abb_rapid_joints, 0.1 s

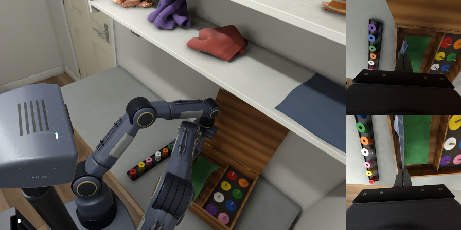R joints -46 52 -3 67 -13 75 23, 449 131 981, 0 -1 -100, 43 -90 1, 2. L joints -13 45 -13 58 -10 79 32, 601 203 980, 0 -1 -100, 45 -89 1, 2. Torso joints 473. Base. Camera 77 -299 1835, 40 59 -70, 88 -47 10
T_ROB_R: MoveAbsJ [-45.7,51.8,-2.9,67.4,-12.9,75.3,22.8], vmax, fine, tool0;
T_ROB_R: g_MoveTo 1.9;
T_ROB_L: MoveAbsJ [-12.8,45.3,-13.4,58.0,-10.3,78.9,31.9], vmax, fine, tool0;
T_ROB_L: g_MoveTo 1.9;
Set_torso [472.6];
Set_base [0.0,0.0,0.0];

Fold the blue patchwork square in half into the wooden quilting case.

T_ROB_R: MoveAbsJ [-45.4,52.6,-3.0,69.0,-13.0,72.8,23.0], vmax, fine, tool0;
T_ROB_R: g_MoveTo 3.0;
T_ROB_L: MoveAbsJ [-12.3,45.9,-13.4,59.7,-10.3,76.4,31.8], vmax, fine, tool0;
T_ROB_L: g_MoveTo 3.0;
Set_base [0.1,-0.1,0.0];
